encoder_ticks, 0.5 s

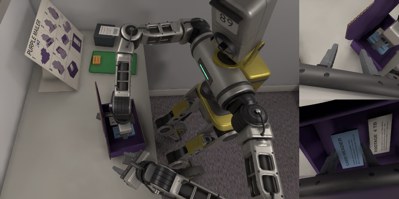R joints 94 3 -106 80 98 -76 75, 437 48 60, 0 0 -100, 0 -100 0, 53. L joints 88 74 -93 116 96 -40 -11, 475 206 152, 47 -55 -69, -77 -64 0, 52. Torso joints 366. Base. Camera 495 419 892, -21 -50 -84, -96 27 8
3123,2080,846,2954,3159,1185,2903,53,3055,2885,991,3371,3138,1589,1920,52,366,0,0,2048

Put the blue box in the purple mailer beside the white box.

3068,2068,820,2923,3118,1223,2896,51,3054,2885,991,3370,3139,1589,1919,52,366,0,0,2048
